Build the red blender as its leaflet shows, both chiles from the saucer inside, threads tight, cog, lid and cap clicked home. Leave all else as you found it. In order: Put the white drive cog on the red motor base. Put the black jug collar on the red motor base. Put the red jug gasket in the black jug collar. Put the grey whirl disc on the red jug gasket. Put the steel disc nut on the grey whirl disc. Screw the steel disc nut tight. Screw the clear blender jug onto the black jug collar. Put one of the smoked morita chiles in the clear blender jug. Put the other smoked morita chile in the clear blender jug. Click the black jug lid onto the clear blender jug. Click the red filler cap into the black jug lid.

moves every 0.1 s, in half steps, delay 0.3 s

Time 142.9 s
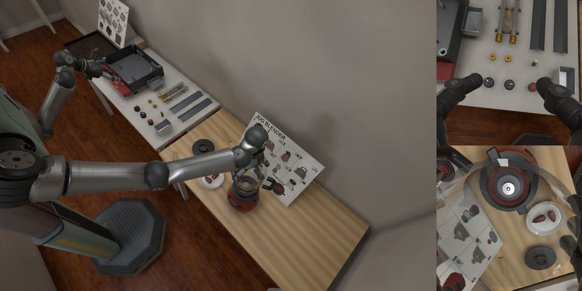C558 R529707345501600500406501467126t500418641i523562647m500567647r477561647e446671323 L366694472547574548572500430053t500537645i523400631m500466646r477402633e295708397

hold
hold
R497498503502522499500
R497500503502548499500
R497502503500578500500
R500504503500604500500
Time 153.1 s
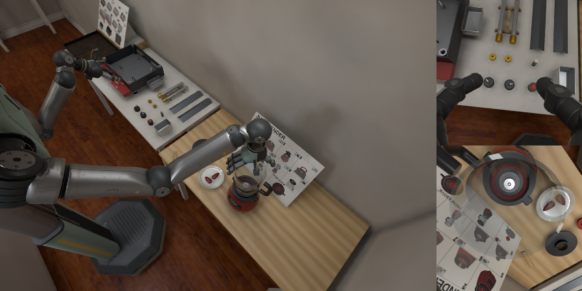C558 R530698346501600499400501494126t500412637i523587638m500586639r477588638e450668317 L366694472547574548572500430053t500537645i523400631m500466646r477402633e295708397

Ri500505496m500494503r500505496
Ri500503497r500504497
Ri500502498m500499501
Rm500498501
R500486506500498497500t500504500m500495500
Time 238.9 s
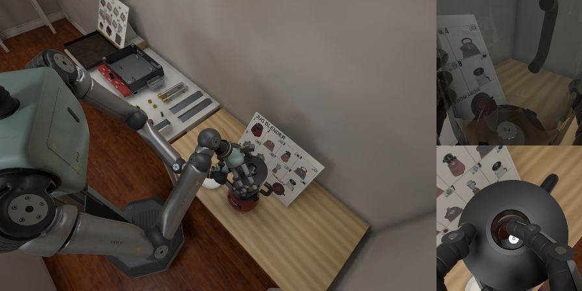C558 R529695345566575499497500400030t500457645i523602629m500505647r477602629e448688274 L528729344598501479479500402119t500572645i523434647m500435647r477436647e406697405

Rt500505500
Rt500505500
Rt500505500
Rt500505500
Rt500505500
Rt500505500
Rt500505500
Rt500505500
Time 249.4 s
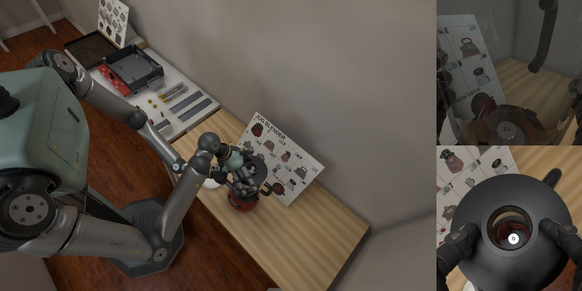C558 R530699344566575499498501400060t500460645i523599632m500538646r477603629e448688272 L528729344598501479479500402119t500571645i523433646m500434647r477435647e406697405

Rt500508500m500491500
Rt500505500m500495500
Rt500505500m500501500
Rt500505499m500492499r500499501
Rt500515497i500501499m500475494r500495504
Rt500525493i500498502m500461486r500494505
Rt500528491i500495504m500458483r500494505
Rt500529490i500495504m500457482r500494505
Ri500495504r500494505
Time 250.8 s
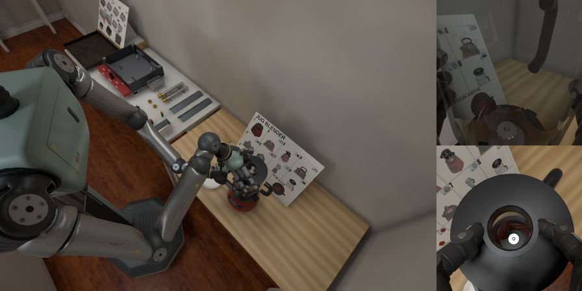C558 R530699345566575499498501400048t500467645i523592638m500533646r477592638e448688272 L528729344598501479479500402119t500571645i523433646m500434647r477435647e406697405

Ri500497502
Ri500496502
R497496500 L498502501
R497494500 L498506501
R497490500i500497501r500498500 L498508501
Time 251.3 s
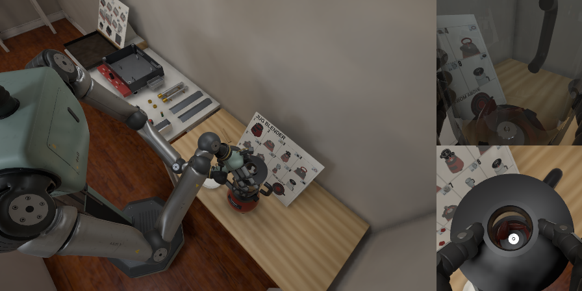C558 R530699345566575499498501400048t500467645i523587641m500533646r477581644e448688272 L528729344598501479479500402119t500571645i523433646m500434647r477435647e406697405

R497486500i500496502 L498510501
R498484501i500496502r500498501 L498512501
R498482501i500496502 L498514501t500470505i500520503m500517503r500518502
R497480500
R497480500 L498516501
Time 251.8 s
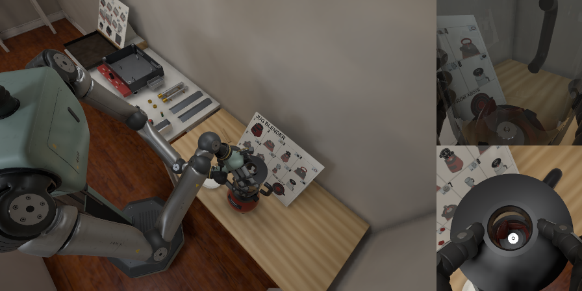C558 R530699345566575499498500400048t500467645i523581644m500533646r477579644e448688272 L528729344598500479479500402119t500571645i523433646m500434647r477435647e406697404

Lt500468505i500519503
R496480501
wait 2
R494486502t500528491i500499500m500459483 L497512503
R494492502 L497508503
R494496500 L496506501
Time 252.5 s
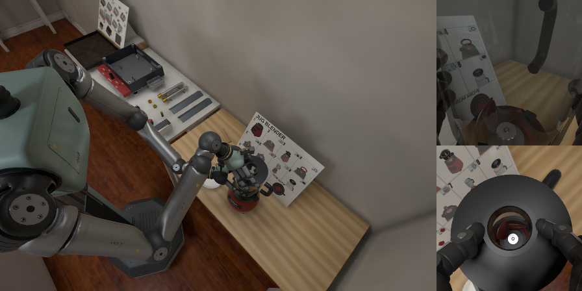C558 R530698344566575499498500400048t500467645i523578645m500533647r477578645e448688273 L529729344598500479479500402119t500571645i523433646m500434647r477435646e406697404

R494500500 L496504501
L496502501
R494500500
hold
hold
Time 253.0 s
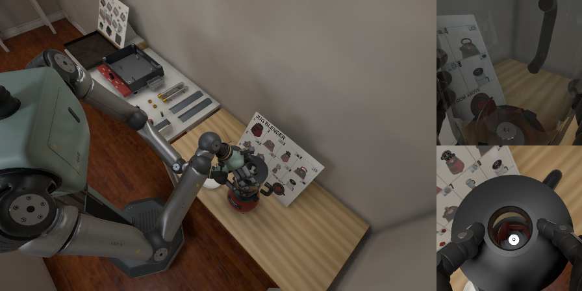C558 R530699345566575500498501400048t500467645i523577645m500533647r477578645e448688272 L529728344598501479479500402119t500571645i523433646m500434647r477435646e405697405

hold
R497500500t500514497m500478495
Rt500500501m500499500
R497500500t500499500m500501500 L498500501
hold
R497502500t500499500
Rt500499500m500499500
R497502500t500495500i500502499m500504500r500502499
R500504500t500494500i500512494r500513493
R500508500i500514492m500504500r500518489
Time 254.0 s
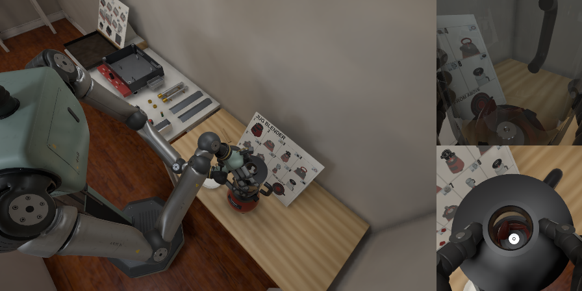C558 R529699345566575499498501400054t500465645i523577645m500536647r477578645e448688272 L528729344598501479479500402119t500571645i523433646m500434647r477435646e405697404

R497512500i500514492m500504500r500517489
R499516498i500513491m500504500r500512491
R499520498i500510492r500508494
R499524498t500497500i500508494r500505496
R499528498m500504501
R497534497t500496500m500504501r500501499
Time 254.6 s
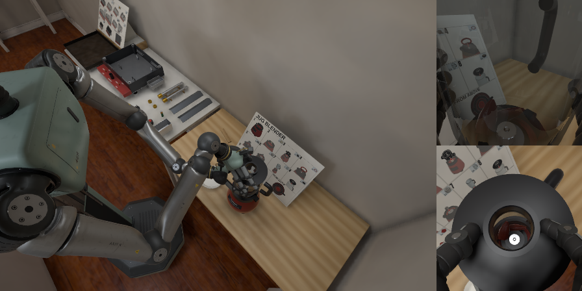C558 R530699345567574500498501400059t500461645i523595636m500538646r477597634e448688272 L528729344598501479479500402119t500571645i523433646m500434647r477435646e406697404

R497538497498502504500
R497542497m500504502
R497546497t500495501
R497550497r500502498
R499554496t500494501m500504503
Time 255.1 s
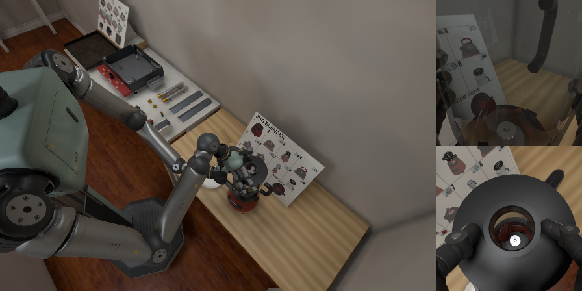C558 R530699345568573500498501400059t500462644i523602629m500539645r477602630e448687271 L528729344598501479479500402119t500571645i523433646m500434647r477435646e406697404

R499556496
Rt500493501
Rt500493502m500504504
Rt500492502
hold
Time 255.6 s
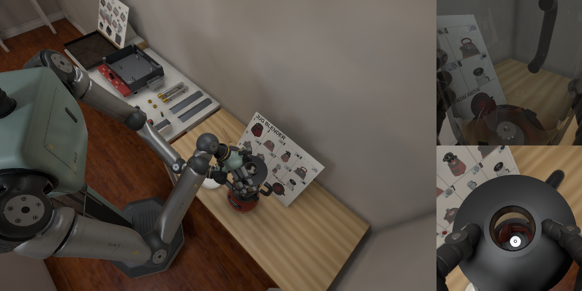C558 R530699345569573500498501400060t500462644i523602629m500539645r477601631e449687271 L528729344598501479479500402119t500571645i523433646m500434647r477435646e406697404

R499558496
Rt500491501
R500560497
R500562497
Rt500491501m500506503
Rt500490501
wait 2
Rt500489501m500506504
hold
Rm500507504
Rt500489501
hold
Rm500508503
hold
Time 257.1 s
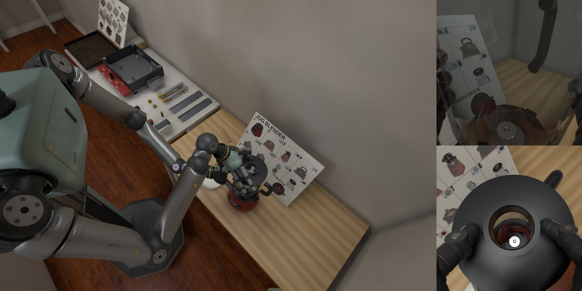C558 R529699345569572499498501400059t500461645i523602629m500538647r477601631e449686270 L528729344598501479479500402119t500571645i523433646m500434647r477435646e406697404

Rm500509503
hold
Rt500489500m500509502
R500562497m500510502
R500554497
R500544497
R500536497
R499526498
R499518498m500511502
R499510496t500496500m500505501
R499502493t500503500m500501500
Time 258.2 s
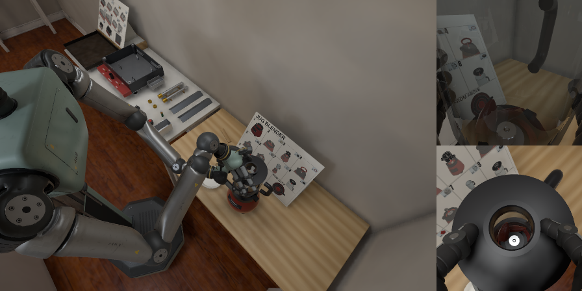C558 R529699345568573499498500400063t500458645i523602629m500538647r477601631e449687271 L528729344598501479479500402119t500571645i523433646m500434647r477435646e406697404

R498498494m500500499
R497496497t500505500
Rt500505500
Rt500503500m500495500r500501499
Rt500508499i500497502m500485498r500499501
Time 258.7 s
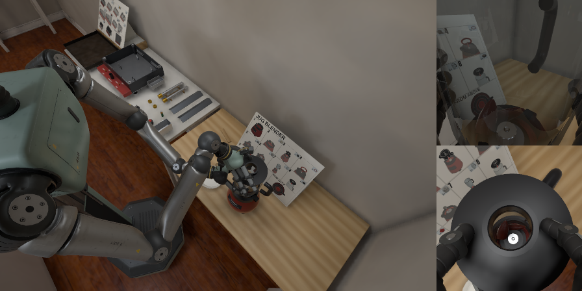C558 R530699345566575498498500400067t500455645i523602629m500540647r477601631e448688272 L528729344598501479479500402119t500571645i523433646m500434647r477435646e405698405

Rt500502500i500500499m500499500r500501498
Ri500501499m500504500
Rm500506500r500503497
R489500502t500504500m500500501r500503497
R473498502t500507500m500500501
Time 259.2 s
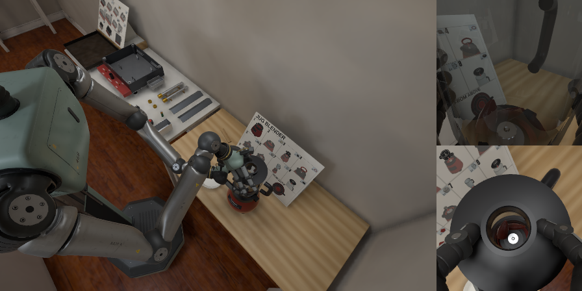C558 R530699344566575499498501400056t500461645i523601630m500535646r477600632e448688272 L528729344598501479479500402119t500571645i523433646m500434647r477435646e405697405

R459498499t500510500m500499500
R451498498t500512500m500500499
R452500500t500502500m500495499e492506491
R459500501498500501500t500509497i500496503m500480496r500502498e492506497
R470500502t500502500i500501500m500498500r500504496e495504497
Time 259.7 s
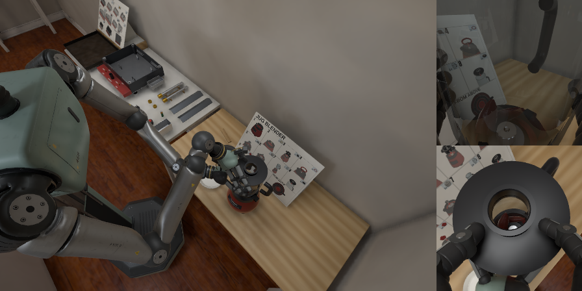C558 R523698345566575499498500400052t500467645i523603629m500537647r477598633e447688270 L528729344598501479479500402119t500571645i523433646m500434647r477435646e405697404

R486502502t500504500i500501499m500500501e497500500
R497504500t500503501m500501502e498502501
R500506500m500496501e498502501
R498508501m500495500e499502498
R497510500m500495500e499500498
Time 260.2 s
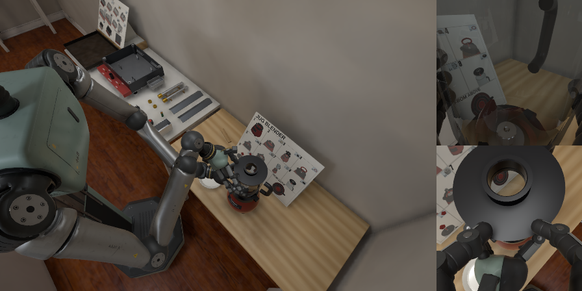C558 R516699345566575498498500400038t500474644i523602629m500530646r477598633e446689268 L528729344598501479479500402119t500571645i523433646m500434647r477435646e405697404

R497516500t500503499i500500501m500493498e497502497
R497520500t500511496i500496503m500481494r500502498e497502497
R499526498t500518493i500494505m500471489r500499501e497504497
R500528497t500518494i500491507m500475490r500496503e496504495
R501532492t500496503i500502498m500511505r500504497e496504495
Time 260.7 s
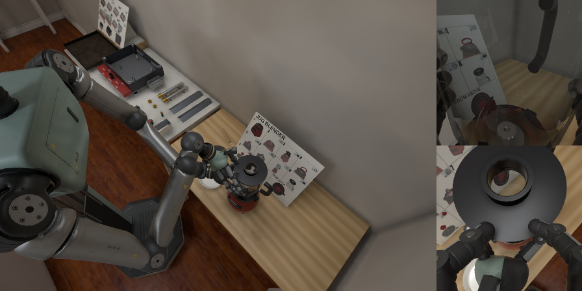C558 R516699345567575499498501400032t500476644i523603629m500526646r477598633e446689267 L528728344598501479479500402119t500571645i523433646m500434647r477435646e406697404

R501534489t500491505i500507495e495502494
R502500499500500500500t500488505r500507494 L502500499500500500500
Rt500488505m500510503 L500500497
Rt500490503i500505495m500508502
Rm500507502
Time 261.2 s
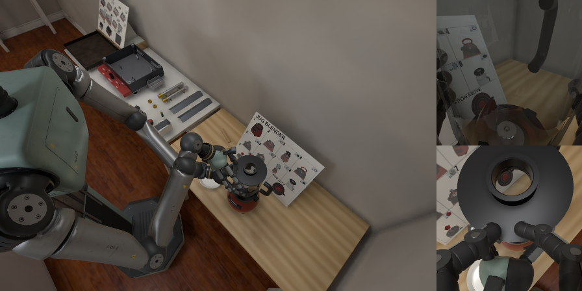C558 R515700346567574501498503400014t500482643i523596635m500514644r477599633e446689267 L528728344598500480480500402119t500571645i523433646m500434647r477435646e406697404

Rm500507502
Rm500507502
R499504496
R499500493t500496501m500507502
R499500490t500497501
R501502489t500499500
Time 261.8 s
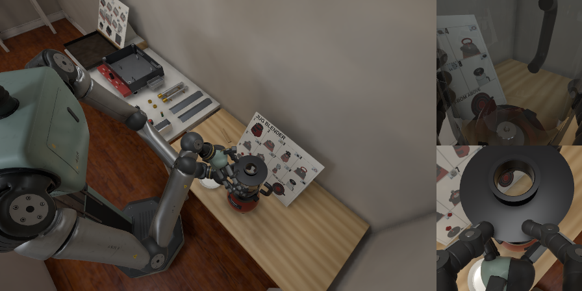C558 R516699347567574502498503400028t500475646i523602629m500520646r477602629e446689267 L528729344598501480480500402119t500571645i523433646m500434647r477435646e405697404

R499506490t500503499
R499510493t500505499m500504501
R499514496t500505498
R500518497t500505499
R500522497t500504499m500504502
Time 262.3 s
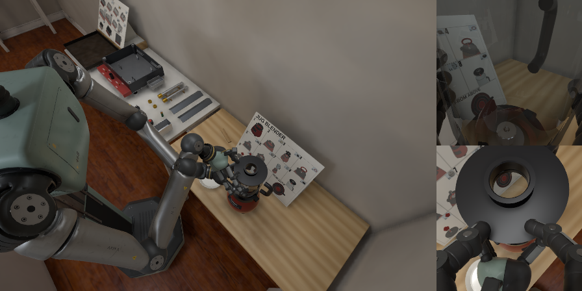C558 R516699345567574501499503400034t500471646i523603629m500523647r477602629e445689266 L528728344598501480480500402119t500571645i523433646m500434647r477435646e405697404

R500526497t500504499
R500530494
R500534494
R502538496m500503503
R502542496t500504499
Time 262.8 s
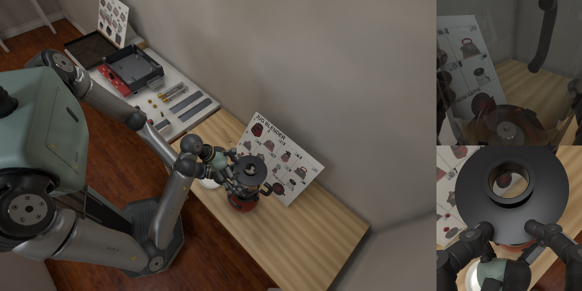C558 R516699345568573501499503400030t500475645i523603629m500523646r477602629e446689265 L528728344598500480480500402119t500571645i523433646m500434647r477435646e406697403

R503546495
R503552495
Rm500502504
Rt500505499
hold
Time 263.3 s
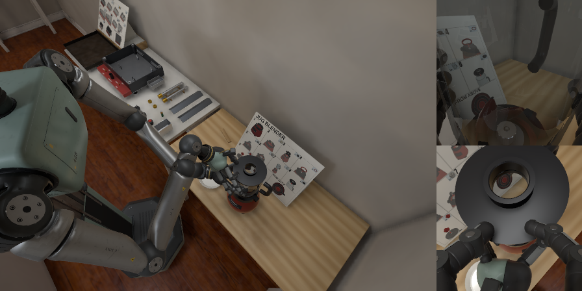C558 R516699345569572502499503400030t500475645i523603629m500523645r477602629e446688264 L528728344598500480480501402119t500571645i523433646m500434647r477435646e406697403

R506552495t500505500
Rm500501505
hold
R505554493
R506556495t500506499
R506558495
Rt500507499
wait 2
Rm500501505
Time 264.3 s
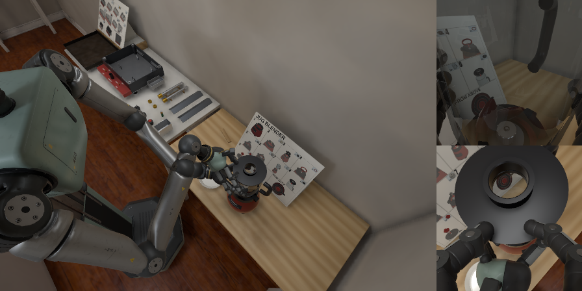C558 R515699345570572502499503400030t500475645i523603629m500523646r477602629e447688264 L528728344598500480480500402119t500571645i523433646m500434647r477435646e406697403

hold
Rt500508498
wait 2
R506548498
R506538498t500501499m500507505
R507528499t500496499m500512504
R504520499t500490499m500518503
R502510499t500485501m500525503
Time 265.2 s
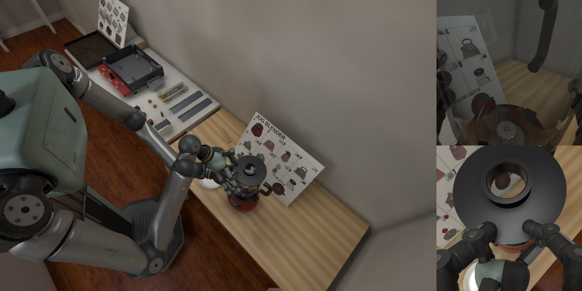C558 R515699344569572500498502400024t500478645i523603629m500521646r477602629e447687264 L528728344598500480480501402119t500571645i523433646m500434647r477435646e406697403

R500500497t500485501m500529502
R505490496498502504500t500489501m500531501
R510482496494502505500m500525498
R520476501m500503498
R531480502m500490499
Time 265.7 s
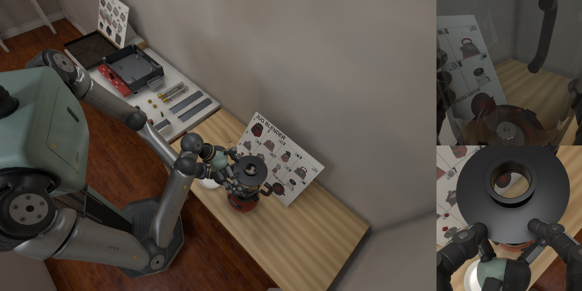C558 R516699345568574500499502400048t500466645i523603629m500532648r477602629e446689266 L528728344598501480480500402119t500571645i523433646m500434647r477435646e406698404

R540490500m500487499
R541498499m500490500
R533502498m500495500
R524502500
R511500498
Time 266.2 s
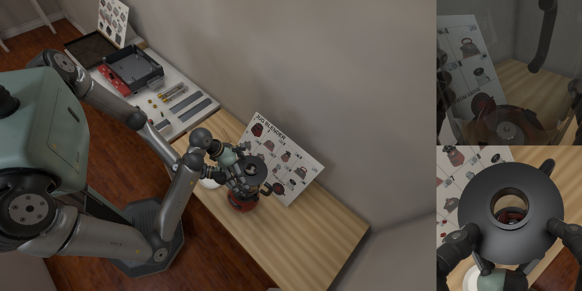C558 R524695345566576498498499400065t500460645i523603629m500544647r477602629e448688272 L528729344598501480480500402119t500571645i523433646m500434647r477435646e405697404

hold
hold
R497500500
hold
hold
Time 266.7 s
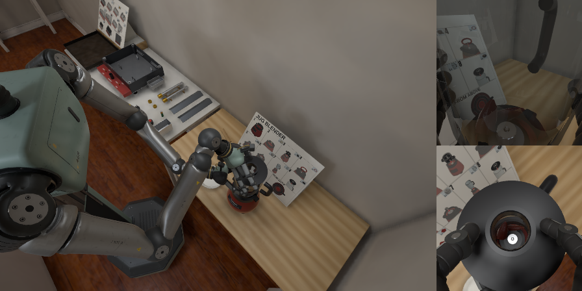C558 R530695344566575498498499400061t500460645i523603629m500539647r477602629e449687274 L528729344598501480480500402119t500571645i523433646m500434647r477435646e405697404

hold
R496498501
hold
R498498501
hold
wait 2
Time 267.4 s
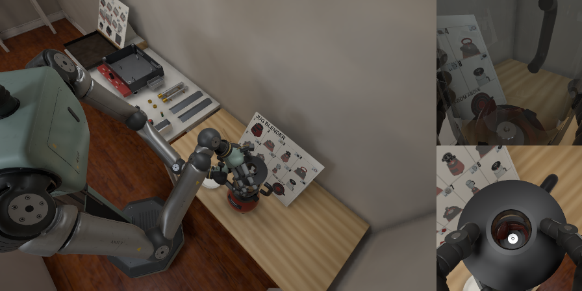C558 R529695345566575498498499400061t500460645i523603629m500539647r477602629e449687274 L528729344598501480480500402119t500571645i523433646m500434647r477435646e405697404

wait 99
Lt500485504i500510502m500508502r500509502
Lt500501500i500500501m500500501r500500501
Li500499500m500499500r500499500
hold
Lt500500501i500501500m500501500r500501500
Lt500501500i500499500m500499500r500499500
Lt500504499i500496500m500496500r500495500
Lt500508497i500492499m500492499r500488499
Lt500510495i500490497m500489497r500488497
Lt500510494i500490495m500489495r500490495
Lt500509494i500492494m500491494r500492494
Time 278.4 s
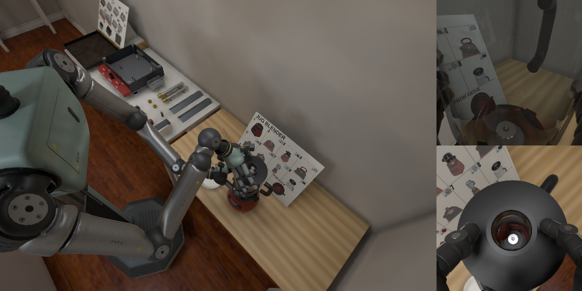C558 R530695345566575498498499400061t500460645i523603629m500539647r477602629e449687274 L528729344598501479479500402126t500575645i523429646m500430646r477431646e405697404

Lt500506496
Lt500503498i500497498
Lr500499499
hold
hold
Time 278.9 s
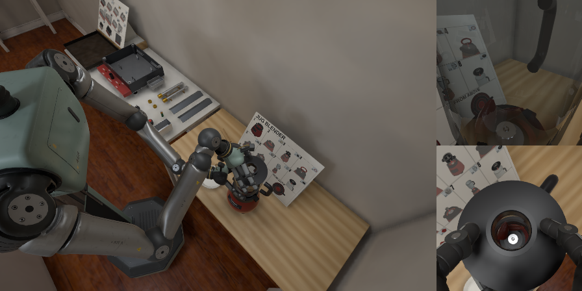C558 R530695345566575498498499400061t500460645i523603629m500539647r477602629e449687274 L528729344598500480480500402126t500587638i523416640m500416640r477415640e405697404

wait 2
L496498501
L489498502
L474498504
L461496507
L447496512
L431496512
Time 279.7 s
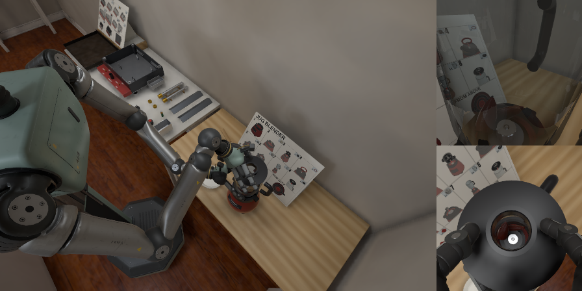C558 R530695345566575498498499400061t500460645i523603629m500539647r477602629e449687274 L527729344598501480480500402126t500588637i523414639m500414639r477414639e405698404

L422496515e456508544
L421496516e457504542
L431498515
L448496511
L467498505
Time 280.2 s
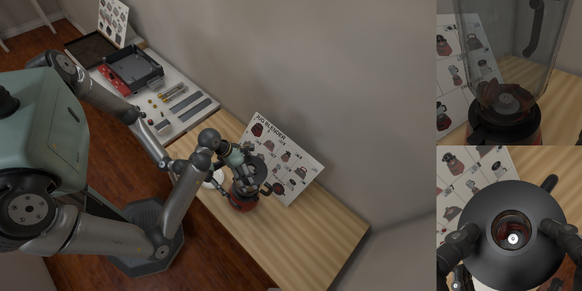C558 R529695345566575498498499400061t500460645i523603629m500539647r477602629e449687274 L510728347598501480480500402126t500588637i523414639m500414639r477414639e395700414

L486500502
hold
L499498498
hold
Lt500499501i500499499m500500501r500499500
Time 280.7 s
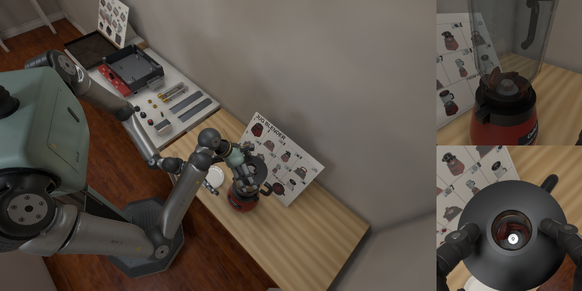C558 R530695345566575498498499400061t500460645i523603629m500539647r477602629e449687274 L500728350598501480480500402126t500588637i523414639m500414639r477414639e387701419

Lt500496503i500495497m500503503r500495498
Lt500492505i500490495m500508505r500489494
Lt500489506i500487492m500511506r500487492
Lt500491505i500492495m500509505r500492495
Li500495497r500496497
Li500497498r500496497
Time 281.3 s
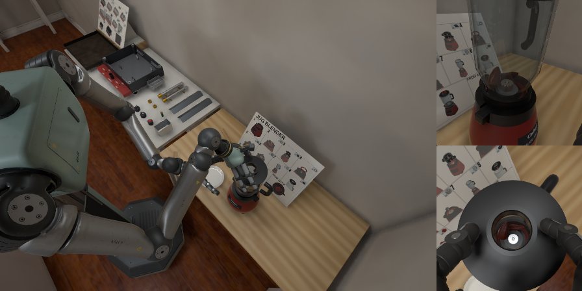C558 R530695345566575498498499400061t500460645i523603629m500539647r477602629e449687274 L501728350598501480480500402126t500585640i523409637m500417642r477409637e387701419

Li500497498
hold
R496484495 L492492507t500496500m500504500
R492460491 L480478517501500502500t500493500m500507500
R478454474502498496500 L465488536502498509500t500490500m500510500
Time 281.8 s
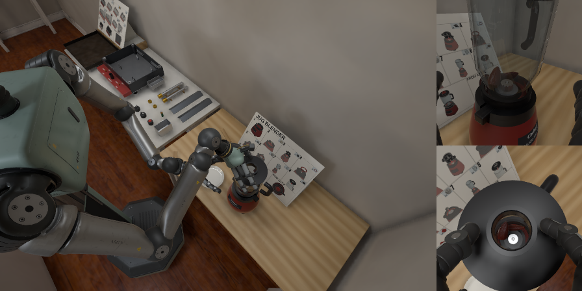C558 R530695345566575498498499400061t500460645i523603629m500539647r477602629e449687274 L501728349598501480480500402126t500576645i523399631m500426646r477397629e387701419

R456468446502494490500 L447518554504498520500t500489500m500510500e465482560
R443494420504490486500 L435544562508496530500t500490500m500510500e460476567
R444518411504488483500 L435550559509494535500t500492500m500510500e462476557
R448536410502486485500 L440552555509494535500t500494500m500511500e465474551
R453546413502486487500 L445552553507494536500t500494500m500511500
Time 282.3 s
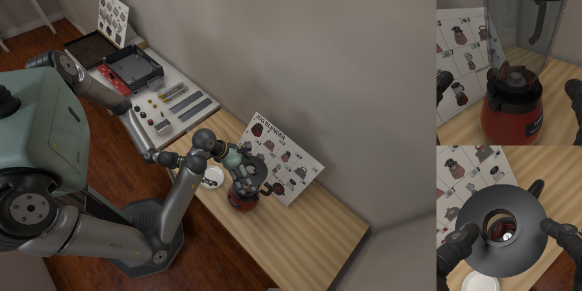C558 R525688339568573500500500400061t500460645i523603629m500539647r477602629e447689268 L494728357598509481481500402111t500566645i523398630m500437647r477397629e381698429

R459554416501486489500 L447552554506494537500t500493500m500511500
R462558419501486492500e390496407 L445550556506496537500t500493500m500511500
R464562422499486496500e379504441 L442550556504496539500t500492500m500511500
R471566427499488498500e385506465 L442552556503494537500t500491500m500512500
R478570435498490501500e413492467 L443552553503496534500t500491500m500511500
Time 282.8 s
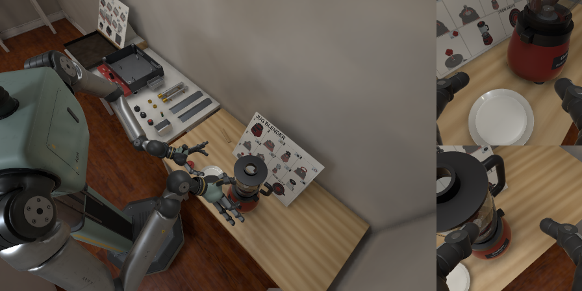C558 R512698315577563511513502401061t500460645i523603629m500539647r477602629e423693237 L478743373590541487485502401085t500556645i523398630m500453647r477397629e371691442

R485568447497492503500 L446550550502496530500t500491500m500505500
R493564461497494503500 L455544542501496523500t500491500m500504500
R496554477500496503500 L464538529502498517500t500491499
R496536490500496503500 L476526518499500511500t500490499
R497514497 L488510508t500498499m500506499
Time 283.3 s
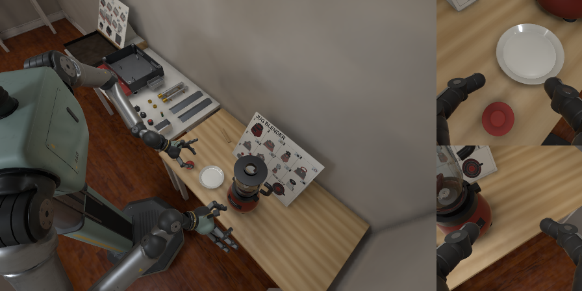C558 R505716297575563519524500403061t500460645i523603629m500539647r477602629e397691224 L462758387573568492489501401058t500544646i523398630m500468647r477397629e366682453

Lt500490498i500501501m500517495r500503503
Lt500498500i500499499m500499500r500501500
Lt500498500m500498500
Lt500499501m500491502r500499499
L497502500r500498498
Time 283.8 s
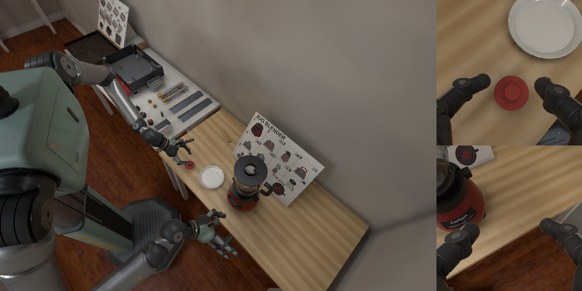C558 R505724294574564520526500404061t500460645i523603629m500539647r477602629e394690222 L457764392567574493489500401040t500534644i523398630m500477646r477398629e364680455

L496522495
L493544492r500496496e508520482
L493554492r500497498e510524478
L495550494502500499500e507522475
L496542495r500497497
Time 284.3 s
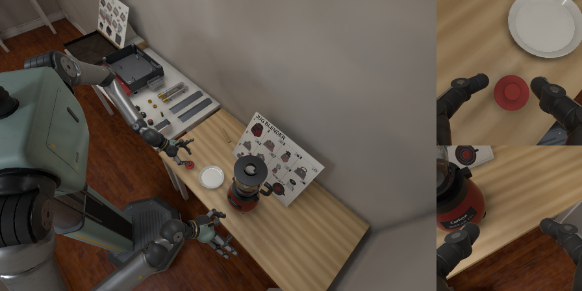C558 R505724294574564520526500404061t500460645i523603629m500539647r477602629e394690222 L457766392567574493489500401042t500531645i523399630m500471646r477401633e364681455

L497530500
L497516500
hold
hold
hold
